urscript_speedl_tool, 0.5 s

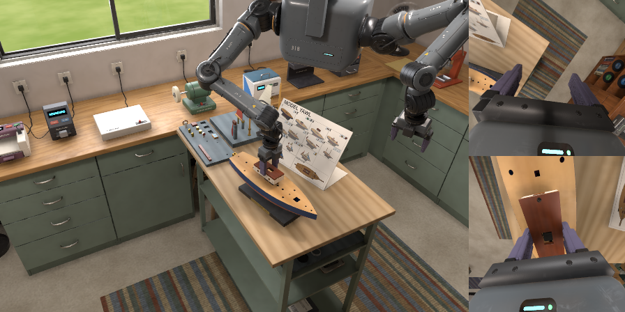R 151 1055 1291, 0 100 0, 78 0 63, 57. L 606 778 1103, 20 94 28, 77 3 -64, 94. Base. Camera 1237, 0 61 79, 100 0 0

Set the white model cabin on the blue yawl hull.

speedl(in_tool([0.000, -0.001, 0.030, 0.00, 0.00, 0.00]), a=5) # right
rq_move(126) # right
speedl(in_tool([0.000, 0.000, 0.000, 0.00, 0.00, 0.00]), a=5) # left
rq_move(0) # left
set_base([0.000, 0.000, 0.000])
